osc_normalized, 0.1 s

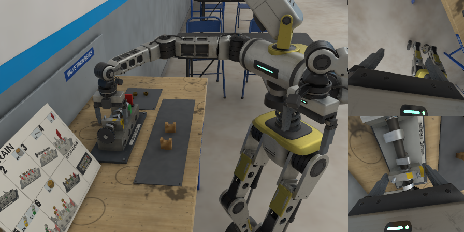R 574 -326 108, 0 0 -100, -82 57 0, 96. L 257 311 292, 0 0 -100, 0 -100 0, 110. Base. Camera 833 748 745, -38 -77 -50, -89 46 -4

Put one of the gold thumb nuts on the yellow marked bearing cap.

[-0.013, -0.027, 0.062, 0.000, 0.000, 0.000, -0.74, 0.000, 0.000, 0.000, 0.000, 0.000, 0.000, -1.00, 0.000, 0.000, 0.000]
